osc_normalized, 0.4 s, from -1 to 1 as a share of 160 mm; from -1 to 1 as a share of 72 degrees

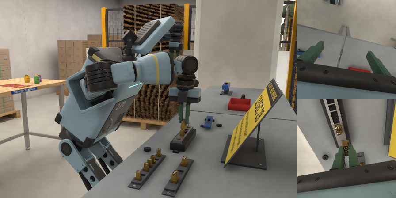R 513 -322 115, 1 -1 -100, 100 -1 1, 11. L 303 308 289, 0 0 -100, 0 100 0, 110. Base. Camera 728 -1296 393, -34 92 -20, 94 35 1

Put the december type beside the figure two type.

[-0.081, 0.420, -0.076, 0.000, 0.000, 0.000, 0.88, 0.000, 0.000, 0.000, 0.000, 0.000, 0.000, -1.00, 0.000, 0.000, 0.000]
